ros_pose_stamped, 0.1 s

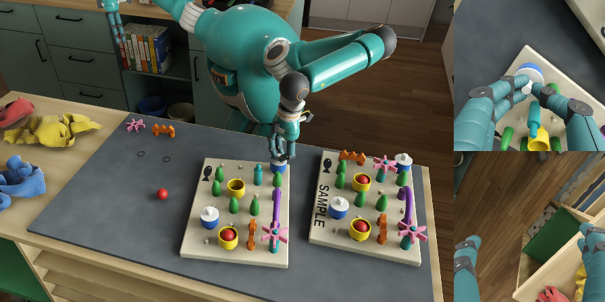R 364 -377 1057, 0 1 -100, 32 95 1, 126, tips 0 -75 146, 12 74 147, -12 74 147. L 339 464 948, 0 -9 -100, 27 96 -9, 2, tips 0 10 144, 12 -8 146, -12 -10 147. Base. Camera 983 977 1661, -50 -57 -65, -75 67 -2
right_pose: {position: {x: 0.3636, y: -0.3771, z: 1.0572}, orientation: {x: -0.162, y: -0.987, z: -0.004, w: 0.000}}
right_gripper: {position: 0.1261}
right_thumb: {thumb_x: 0.0000, thumb_y: -0.0749, thumb_z: 0.1456}
right_index: {index_x: 0.0115, index_y: 0.0736, index_z: 0.1467}
right_middle: {middle_x: -0.0115, middle_y: 0.0736, middle_z: 0.1467}
left_pose: {position: {x: 0.3385, y: 0.4635, z: 0.9481}, orientation: {x: 0.134, y: 0.990, z: -0.046, w: 0.005}}
left_gripper: {position: 0.0021}
left_thumb: {thumb_x: 0.0000, thumb_y: 0.0099, thumb_z: 0.1444}
left_index: {index_x: 0.0115, index_y: -0.0083, index_z: 0.1459}
left_middle: {middle_x: -0.0115, middle_y: -0.0101, middle_z: 0.1466}
base: {forward: 0.0000, left: 0.0000, turn_left: 0.000}

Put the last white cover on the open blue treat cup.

left_pose: {position: {x: 0.3385, y: 0.4635, z: 0.9462}, orientation: {x: 0.135, y: 0.990, z: -0.046, w: 0.005}}
left_gripper: {position: 0.0000}
left_thumb: {thumb_x: 0.0000, thumb_y: -0.0163, thumb_z: 0.1288}
left_index: {index_x: 0.0115, index_y: 0.0115, index_z: 0.1357}
left_middle: {middle_x: -0.0115, middle_y: 0.0124, middle_z: 0.1351}
